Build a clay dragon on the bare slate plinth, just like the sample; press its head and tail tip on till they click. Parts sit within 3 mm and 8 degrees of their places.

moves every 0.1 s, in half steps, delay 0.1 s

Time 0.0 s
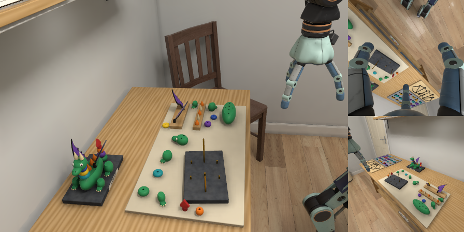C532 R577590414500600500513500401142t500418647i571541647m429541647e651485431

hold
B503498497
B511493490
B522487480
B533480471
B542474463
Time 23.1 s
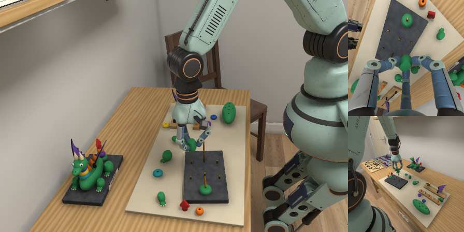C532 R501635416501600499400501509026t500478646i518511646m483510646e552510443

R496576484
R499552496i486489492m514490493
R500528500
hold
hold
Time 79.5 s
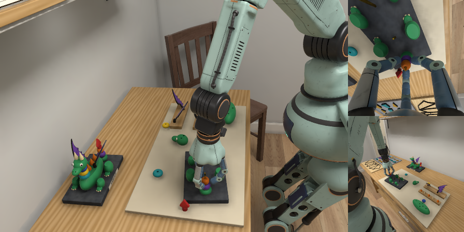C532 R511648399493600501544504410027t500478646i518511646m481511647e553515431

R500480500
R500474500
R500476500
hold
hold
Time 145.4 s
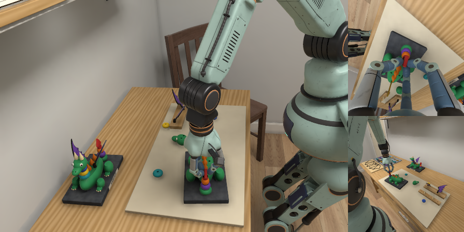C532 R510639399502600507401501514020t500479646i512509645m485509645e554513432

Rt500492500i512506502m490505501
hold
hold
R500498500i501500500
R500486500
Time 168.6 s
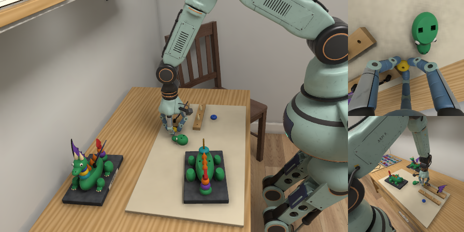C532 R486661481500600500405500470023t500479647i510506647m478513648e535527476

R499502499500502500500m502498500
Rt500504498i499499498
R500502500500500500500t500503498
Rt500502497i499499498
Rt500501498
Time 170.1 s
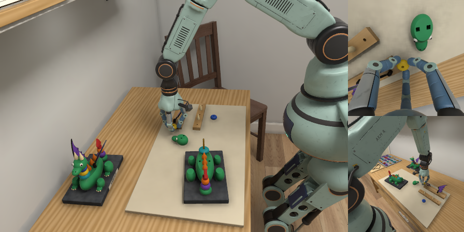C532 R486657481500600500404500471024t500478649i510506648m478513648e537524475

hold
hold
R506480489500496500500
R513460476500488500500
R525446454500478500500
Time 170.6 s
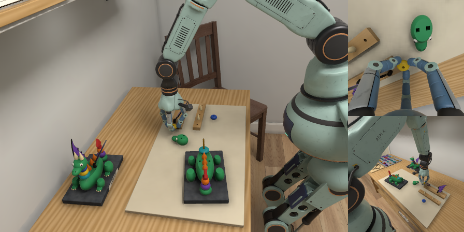C532 R487654480500600500405500468023t500480647i510506647m478513648e540521474

R538442430500468500500
R545442417500460500500
R548444412499452499500
R550448407500450497500
R551452406500448497500
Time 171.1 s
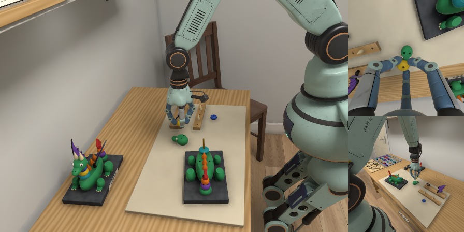C532 R498639459499600500422500437023t500480647i510506647m478513648e553506463

R552456405499450499500
R551462406499454499500
R547472416499462499500
R539484429499474499500
R528498448499484499500
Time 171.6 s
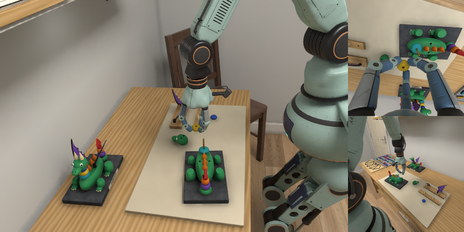C532 R512629435499600501454500411023t500480647i510506647m478513648e564499454

R516510471499490499500
R507510487
R501502496499498499500
hold
R499500501
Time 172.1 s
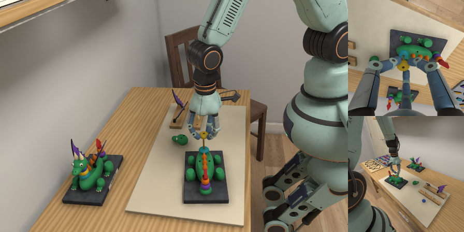C532 R515630429500600500460500408023t500480647i510506647m478513648e563499452

hold
hold
hold
R499504501497500500500
R499508504494500503500
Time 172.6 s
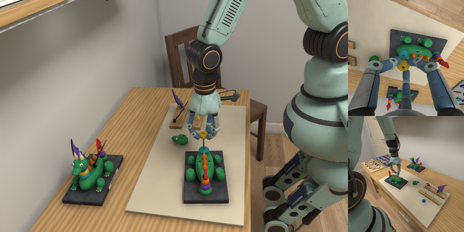C532 R515630429500600499460499408023t500480647i510506647m478514648e563499452

R499510504496500501500
R500510500
R499510499
R500508500
hold
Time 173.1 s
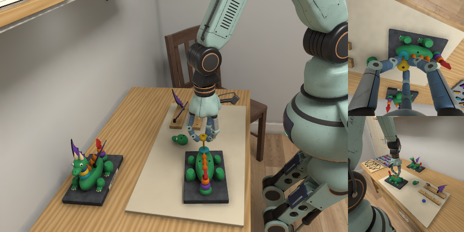C532 R514633430500600497460497408023t500480647i510506647m478514648e562500452

R500502500
hold
hold
R500514500
R501528501
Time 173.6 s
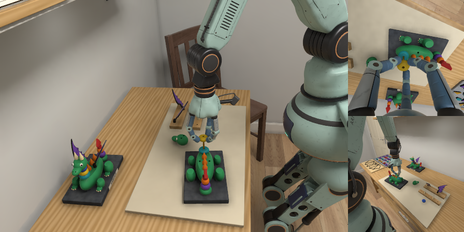C532 R515635430500600497460498408023t500480647i511506647m478514648e561501452

R500534500
R500532500
R500524500
R501516501
R500508500
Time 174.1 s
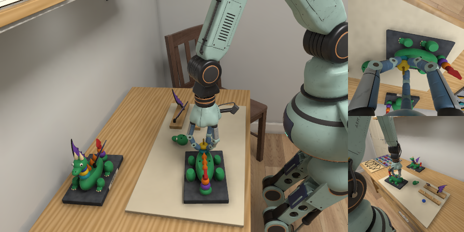C532 R514642430500600497460497408023t500480647i511506647m478514648e556505450

hold
hold
Rt500488500i504502500m498501500
Rt500490498m496502500
Rt500489498m495503500
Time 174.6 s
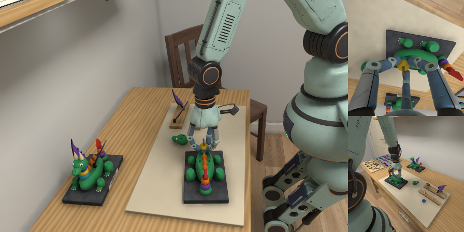C532 R514642430500600497460497408031t500472647i513507647m476515648e556505450

Rt500495500i502501500m498501500
Rt500499501m500500499
hold
Rt500502500m500499499
hold
Rt500501500m499500499
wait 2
R500482500
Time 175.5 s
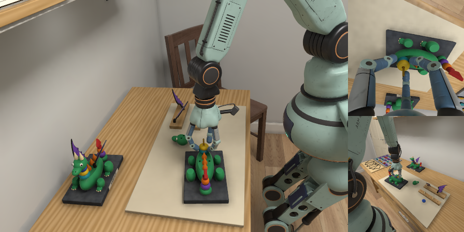C532 R514642430500600497460497408036t500470646i515509647m474515647e556505450

R500468500
R500476500
hold
hold
R500500500
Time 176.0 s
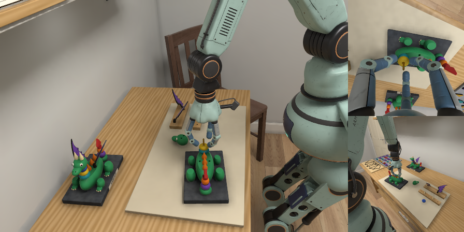C532 R514637430500600497460497408036t500470646i515509647m474515647e558503451

R501498504500502500500t500505500i508504500m504498500
R504490518500506500500t500503499i503502498m504497498
R508486540500514500500t500503500i506504500m503498500
R516494574500528500500
R521506605501542499500i503502501
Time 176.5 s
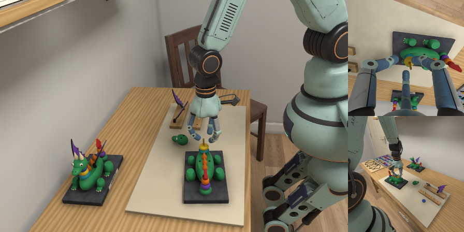C532 R516636439499600497449497414035t500474646i521512646m477513646e561500456

R525516621501554499500
R525522623501562499500
R525528623503568497500
R525534623503570497500
R523538625504570499500
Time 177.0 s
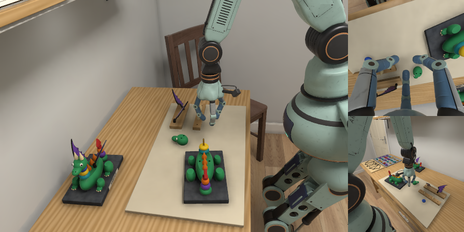C532 R523643475500600498407499462036t500474646i522513646m477513646e560501471

R525542623504566499500
R524546614503556500500
R521546597503544500500
R514542570503530500500
R508534540503518500500
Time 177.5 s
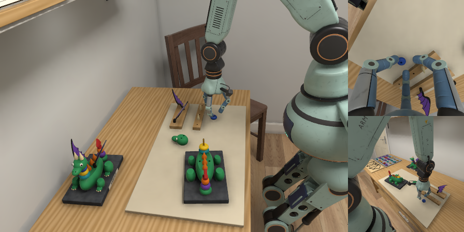C532 R528654500499600499400499502036t500474646i522513646m477513646e554509488

R504520518
hold
hold
hold
hold
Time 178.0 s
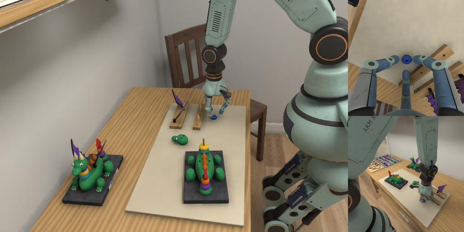C532 R529656502499600500400499505036t500474646i522513646m477513646e552511490

R497512500
R496522501500500497500
R497526503
R499522501
R500512500
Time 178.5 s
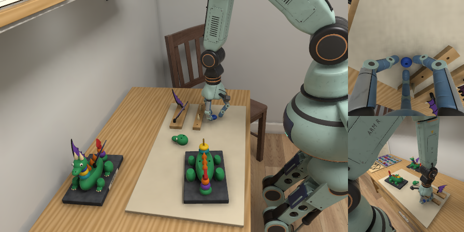C532 R528661502501600500400501505036t500474646i522513646m477513646e549515491

hold
hold
Rt500505500i496497500m504498500
hold
Rt500505500i496497500m504498500
Rt500505500i496498500m504497500
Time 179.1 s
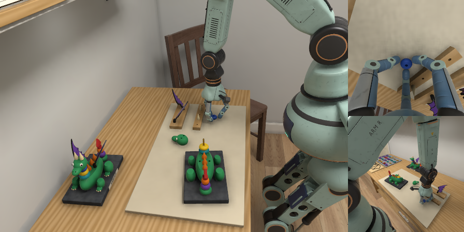C532 R528662502501600500400501505027t500479646i518510647m481511647e548516491

Rt500505500i496498500m504497500
Rt500502500i495498500m504497500
R500502500t500504498i494497497m506497497
Rt500509495i488493493m512493493
Rt500513493i484491490m517491490
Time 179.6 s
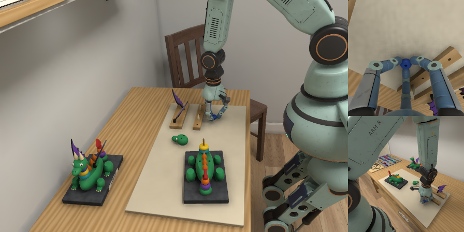C532 R528662502501600500400501505021t500482646i516509646m483510647e548516491

Rt500512494m516491491
Ri485492492
hold
hold
R497482491500496503500
R495464477500492503500
